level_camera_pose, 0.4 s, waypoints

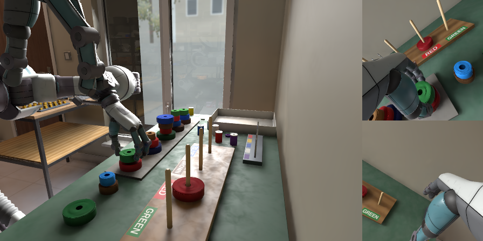R -174 32 315, 0 100 0, 94 0 -33, 119, tips 21 -14 152, 30 130 154, 6 130 155. L -181 330 721, -1 100 0, -92 -1 39, 60, tips 22 -17 153, 30 -96 154, 6 -98 155. Base. Camera 1246, 0 29 96, 100 1 0
R456508329500600500594500467119t500500500i500500500m500500500 L455583430499600500408499539060t500500500i500500500m500500500 B500500500

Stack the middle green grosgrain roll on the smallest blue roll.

L449576413500600500410500544044t501482498i499512499m500509499
